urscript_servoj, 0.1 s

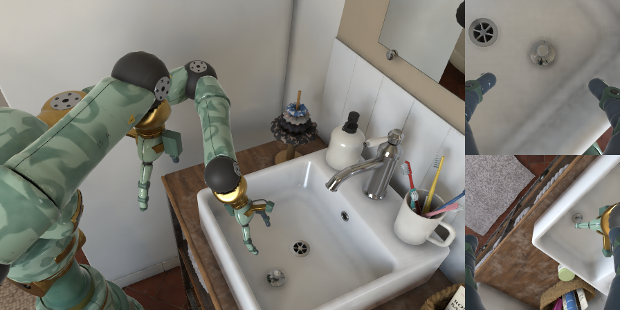R joints 133 10 -89 88 130 -98 -9, 299 52 392, 0 0 -100, 0 100 0, 83, tips 0 -49 96, 0 49 97. L joints 95 57 -103 119 -122 66 -22, 429 175 142, 50 -3 -87, -4 -100 1, 61, tips 0 37 97, 0 -36 97. Torso joints 451. Camera 536 -264 817, -26 66 -70, 93 36 0
servoj([2.3222, 0.1770, -1.5601, 1.5433, 2.2654, -1.7115, -0.1490]) # right
rq_move(0) # right
set_thumb([0.000, -0.049, 0.096]) # right
set_index([0.000, 0.049, 0.097]) # right
servoj([1.6578, 1.0024, -1.7933, 2.0792, -2.1325, 1.1545, -0.3853]) # left
rq_move(67) # left
set_thumb([0.000, 0.037, 0.097]) # left
set_index([0.000, -0.036, 0.097]) # left
set_torso([0.451])

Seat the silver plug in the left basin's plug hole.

servoj([2.3226, 0.1772, -1.5598, 1.5443, 2.2658, -1.7113, -0.1483]) # right
servoj([1.5642, 0.9319, -1.8144, 1.9465, -2.2071, 1.0641, -0.3868]) # left
rq_move(110) # left
set_thumb([0.000, 0.031, 0.097]) # left
set_index([0.000, -0.027, 0.097]) # left
